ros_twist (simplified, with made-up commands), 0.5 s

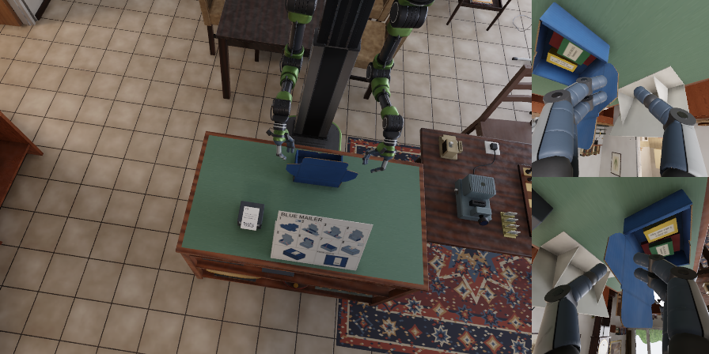R 545 -185 234, 29 39 -87, -90 43 -11, 36, tips 0 -27 145, 12 26 147, -12 26 147. L 542 222 220, 36 -42 -83, 77 64 1, 36, tips 0 27 146, 12 -26 147, -12 -25 146. Base. Camera 1424 -253 1797, -43 -1 -90, -13 99 5

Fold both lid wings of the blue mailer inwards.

right_twist: {linear: {x: 0.037, y: 0.017, z: -0.073}, angular: {x: -0.02, y: -0.08, z: 0.15}}
right_gripper: {position: 0.036}
right_thumb: {thumb_x: 0.000, thumb_y: 0.000, thumb_z: 0.000}
right_index: {index_x: 0.000, index_y: 0.000, index_z: 0.000}
right_middle: {middle_x: 0.000, middle_y: 0.000, middle_z: 0.000}
left_twist: {linear: {x: 0.016, y: -0.051, z: 0.007}, angular: {x: 0.23, y: -0.17, z: -0.53}}
left_gripper: {position: 0.036}
left_thumb: {thumb_x: 0.000, thumb_y: 0.000, thumb_z: 0.000}
left_index: {index_x: 0.000, index_y: 0.000, index_z: 0.000}
left_middle: {middle_x: 0.000, middle_y: 0.000, middle_z: 0.000}
cmd_vel: {linear: {x: 0.000, y: 0.000}, angular: {z: 0.000}}
